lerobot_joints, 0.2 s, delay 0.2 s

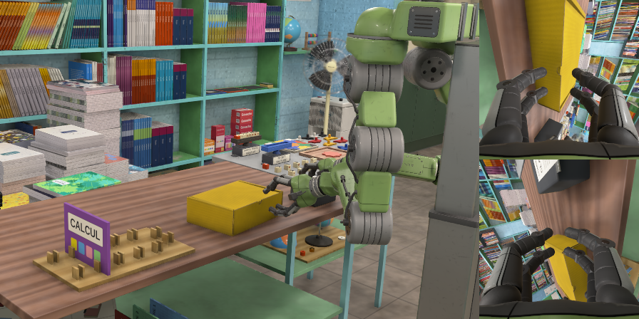R joints -35 -52 31 119 111 73 47, 409 -170 108, 83 -23 -51, -46 25 -85, 17, tips 18 -17 145, 18 16 145, -18 15 145, -18 -16 145. L joints -56 -32 21 110 104 73 43, 429 2 96, 90 -5 -42, 42 -2 91, 38, tips 18 27 147, 18 -27 147, -18 -27 147, -18 28 146. Torso joints 719. Base. Camera -445 1568 675, 52 -82 -25, -84 -55 4
{"right_j1.pos": -35.2, "right_j2.pos": -52.1, "right_j3.pos": 31.2, "right_j4.pos": 118.7, "right_j5.pos": 110.9, "right_j6.pos": 72.9, "right_j7.pos": 47.0, "right_grip.pos": 13, "right_thumb_x.pos": 18.4, "right_thumb_y.pos": -16.6, "right_thumb_z.pos": 145.2, "right_index_x.pos": 18.4, "right_index_y.pos": 16.3, "right_index_z.pos": 144.7, "right_middle_x.pos": -18.4, "right_middle_y.pos": 15.3, "right_middle_z.pos": 144.7, "right_ring_x.pos": -18.4, "right_ring_y.pos": -15.7, "right_ring_z.pos": 144.6, "left_j1.pos": -56.3, "left_j2.pos": -32.2, "left_j3.pos": 20.9, "left_j4.pos": 110.4, "left_j5.pos": 104.5, "left_j6.pos": 72.9, "left_j7.pos": 43.4, "left_grip.pos": 30, "left_thumb_x.pos": 18.4, "left_thumb_y.pos": 27.2, "left_thumb_z.pos": 146.7, "left_index_x.pos": 18.4, "left_index_y.pos": -27.2, "left_index_z.pos": 146.6, "left_middle_x.pos": -18.4, "left_middle_y.pos": -27.3, "left_middle_z.pos": 146.5, "left_ring_x.pos": -18.4, "left_ring_y.pos": 27.7, "left_ring_z.pos": 146.4, "t1.pos": 718.6, "forward.pos": 0.0, "left.pos": 0.0, "turn_left.pos": 0.0}

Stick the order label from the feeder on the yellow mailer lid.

{"right_j1.pos": -33.2, "right_j2.pos": -56.4, "right_j3.pos": 20.0, "right_j4.pos": 123.8, "right_j5.pos": 107.4, "right_j6.pos": 55.7, "right_j7.pos": 54.3, "right_grip.pos": 17, "right_thumb_x.pos": 18.3, "right_thumb_y.pos": -19.3, "right_thumb_z.pos": 146.3, "right_index_x.pos": 18.4, "right_index_y.pos": 18.8, "right_index_z.pos": 146.7, "right_middle_x.pos": -18.4, "right_middle_y.pos": 18.9, "right_middle_z.pos": 146.7, "right_ring_x.pos": -18.4, "right_ring_y.pos": -19.3, "right_ring_z.pos": 146.6, "left_j1.pos": -54.6, "left_j2.pos": -34.6, "left_j3.pos": 26.5, "left_j4.pos": 110.9, "left_j5.pos": 107.8, "left_j6.pos": 75.2, "left_j7.pos": 37.3, "left_grip.pos": 33, "left_thumb_x.pos": 18.4, "left_thumb_y.pos": 29.2, "left_thumb_z.pos": 146.7, "left_index_x.pos": 18.4, "left_index_y.pos": -29.2, "left_index_z.pos": 146.6, "left_middle_x.pos": -18.4, "left_middle_y.pos": -29.3, "left_middle_z.pos": 146.5, "left_ring_x.pos": -18.4, "left_ring_y.pos": 29.7, "left_ring_z.pos": 146.4, "t1.pos": 715.2, "forward.pos": 0.0, "left.pos": 0.1, "turn_left.pos": 0.0}
